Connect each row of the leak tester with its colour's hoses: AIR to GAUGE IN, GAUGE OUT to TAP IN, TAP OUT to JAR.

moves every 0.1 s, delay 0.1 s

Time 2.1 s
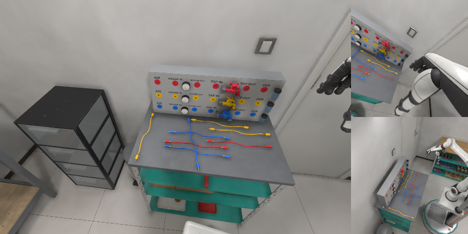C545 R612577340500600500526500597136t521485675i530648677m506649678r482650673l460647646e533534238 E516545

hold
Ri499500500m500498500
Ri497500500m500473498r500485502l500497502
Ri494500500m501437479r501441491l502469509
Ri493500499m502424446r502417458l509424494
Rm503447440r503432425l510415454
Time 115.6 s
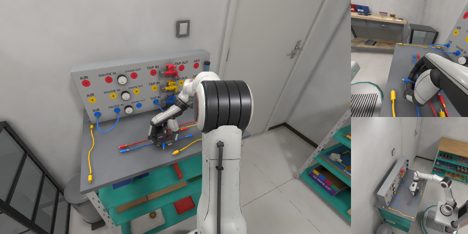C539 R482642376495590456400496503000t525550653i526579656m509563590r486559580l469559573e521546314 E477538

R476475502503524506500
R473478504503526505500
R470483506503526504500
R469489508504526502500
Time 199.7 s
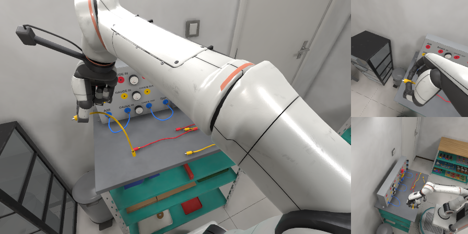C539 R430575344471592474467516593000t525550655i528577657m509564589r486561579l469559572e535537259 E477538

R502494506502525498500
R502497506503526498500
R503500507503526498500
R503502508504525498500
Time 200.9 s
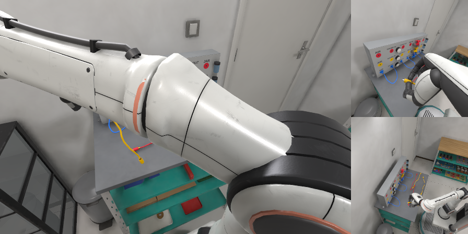C539 R432574358476592532572495570000t525551655i526578657m509564589r486561579l469559572e520535273 E477538

R497510527507524496500
R498515538507524495500
R500522549506522493500
R502529554505517490500
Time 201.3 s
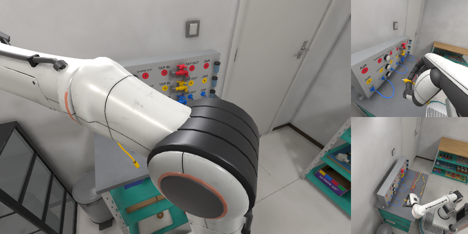C539 R432578373495588548591484539000t525551655i526578657m509564589r486561579l469559572e498539284 E477538

R505533555505512489500
R507536554505508488500
R508539552506504487500
R508541550506500486500
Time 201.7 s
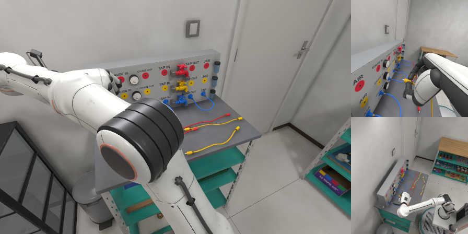C539 R435592396517583553592467522000t526551655i526578657m509564589r486561579l469559572e482549298 E477538

R507542547506496485500
R506541542506493484500
R504535533505492485500
R502527522504491487500
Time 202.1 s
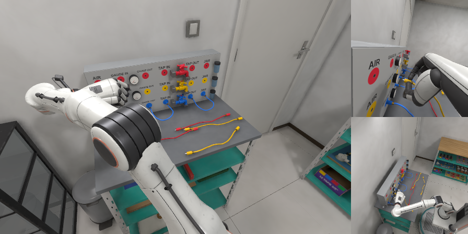C539 R438608416531573561581446523000t526551655i526578657m509564589r486561579l469559572e475558307 E477538

R501517512503492489500
R501507504502494492500
R501503501501496496500t502513494i502490495
R501500499500498498500t502511495i502491496
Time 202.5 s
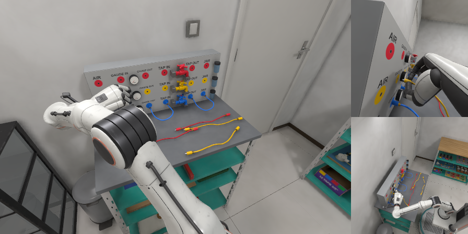C539 R438614422535566567569434529000t526551655i526578657m509564589r486561579l469559572e474559308 E477538

Rt502507497i501495498l500500499
hold
R502500500
Rl501500500
